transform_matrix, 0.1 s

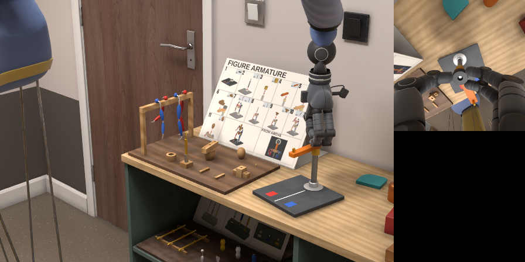R 767 -550 157, 0 0 -100, -71 -71 0, 22, tips 0 -24 158, 15 21 160, -15 21 160. Base. Camera -769 -1289 825, 75 56 -35, 60 -80 -1
matrix: 0.706 -0.708 -0.002 0.767 -0.708 -0.706 0.003 -0.550 -0.003 -0.001 -1.000 0.157; gripper: 0.022; thumb: 0.000 -0.024 0.158; index: 0.015 0.021 0.160; middle: -0.015 0.021 0.160
base: 0.000 0.000 0.000

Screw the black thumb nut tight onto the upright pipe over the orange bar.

matrix: 0.324 -0.946 0.006 0.767 -0.946 -0.324 0.001 -0.550 0.001 -0.006 -1.000 0.157; gripper: 0.007; thumb: 0.000 -0.019 0.156; index: 0.015 0.016 0.158; middle: -0.015 0.017 0.158
